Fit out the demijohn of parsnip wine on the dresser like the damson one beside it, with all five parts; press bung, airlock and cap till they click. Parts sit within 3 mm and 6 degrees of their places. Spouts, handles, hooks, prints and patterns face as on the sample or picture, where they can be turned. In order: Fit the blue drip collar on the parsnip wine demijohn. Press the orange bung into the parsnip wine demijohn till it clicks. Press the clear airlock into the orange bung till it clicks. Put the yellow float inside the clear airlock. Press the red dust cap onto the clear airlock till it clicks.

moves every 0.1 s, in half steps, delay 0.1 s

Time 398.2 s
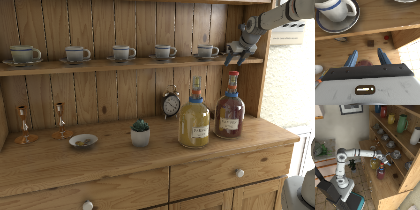C518 R591552568480578560595500531061e623490443

R582572548497522500500
R575580548497522500500
R562588551499522498500
R552592554499524498500
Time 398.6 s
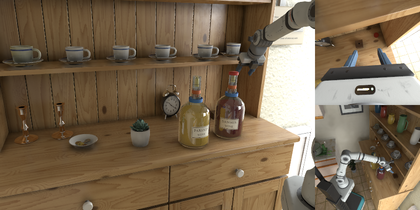C518 R607567578489579560599500517061e624494453

R540594558499524498500
R532594561500524500500
R523594566500524500500
R515594569503524500500
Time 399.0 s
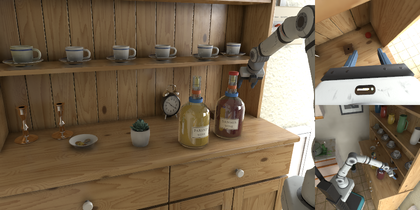C518 R614586590500580560600500500061e624501469

R508592572503522500500
R502590574503522500500
R500586578503522498500
R495582579504524499500
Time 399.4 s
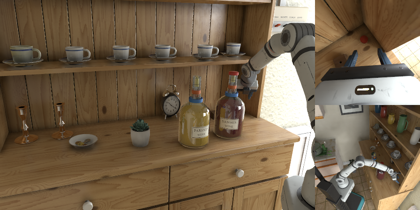C518 R616605605509579560599500485061e622514486

R493578579504522499500
R491570573504520499500
R491554557503514498500
R493534540503510498500
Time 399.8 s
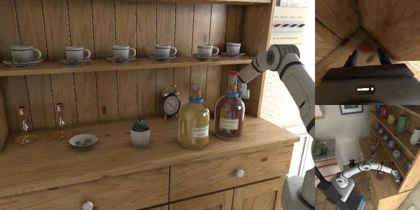C518 R614620620519578560595500470061e617533501

R497514520503506500500
hold
R500498500
R500498500
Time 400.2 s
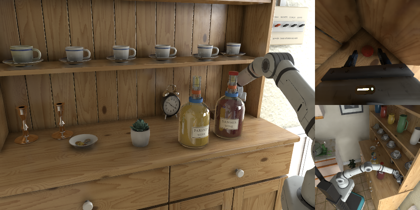C518 R614624624521577560594500467061e616541505

hold
R501508504
R503520510
R505530516
